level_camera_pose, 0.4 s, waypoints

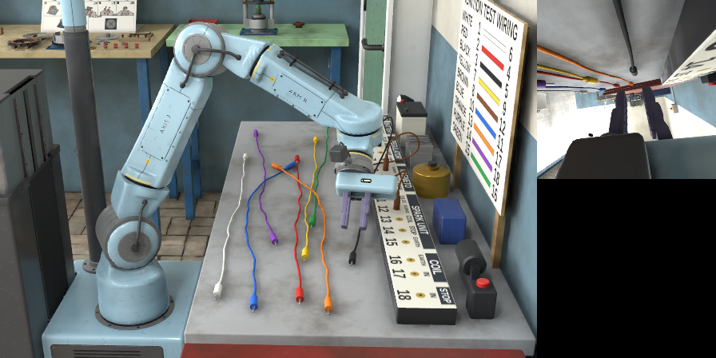R 132 544 1130, -16 67 -72, 98 0 -22, 21. Base. Camera 597, 0 38 93, 100 1 0
R533636532484567428598500478021 B500500500

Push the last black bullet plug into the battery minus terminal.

R533637531485567427598500479021
